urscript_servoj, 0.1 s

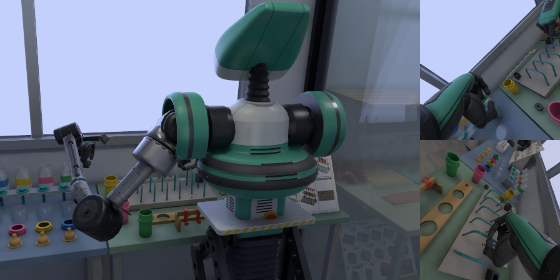R joints 82 24 -89 87 88 -58 -25, 474 41 116, 2 -16 -99, 9 98 -15, 0, tips 19 37 106, 20 53 108, 6 45 63, -10 43 56, -22 41 51. L joints -18 41 41 120 75 -66 -26, 415 421 195, 29 -10 -95, -90 31 -31, 6, tips 18 -32 106, 18 -63 108, 7 -43 74, -10 -40 66, -21 -39 60. Torso joints 290. Base. Camera -945 484 724, 89 -33 -31, -32 -94 6
servoj([1.4248, 0.4134, -1.5607, 1.5141, 1.5441, -1.0150, -0.4439]) # right
rq_move(255) # right
set_thumb([0.019, 0.037, 0.106]) # right
set_index([0.020, 0.053, 0.108]) # right
set_middle([0.006, 0.045, 0.063]) # right
set_ring([-0.010, 0.043, 0.056]) # right
set_little([-0.022, 0.041, 0.051]) # right
servoj([-0.3139, 0.7071, 0.7201, 2.0861, 1.3127, -1.1580, -0.4532]) # left
rq_move(238) # left
set_thumb([0.018, -0.032, 0.106]) # left
set_index([0.018, -0.063, 0.108]) # left
set_middle([0.007, -0.043, 0.074]) # left
set_ring([-0.010, -0.040, 0.066]) # left
set_little([-0.021, -0.039, 0.060]) # left
set_torso([0.290])
set_base([0.000, 0.000, 0.0000])

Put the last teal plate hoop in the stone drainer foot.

servoj([1.4169, 0.4164, -1.5633, 1.5175, 1.5404, -1.0092, -0.4683]) # right
set_thumb([0.020, 0.042, 0.104]) # right
set_index([0.020, 0.048, 0.106]) # right
set_middle([0.006, 0.044, 0.063]) # right
set_little([-0.021, 0.041, 0.051]) # right
set_thumb([0.018, -0.031, 0.106]) # left
set_index([0.018, -0.062, 0.108]) # left
set_middle([0.007, -0.044, 0.074]) # left
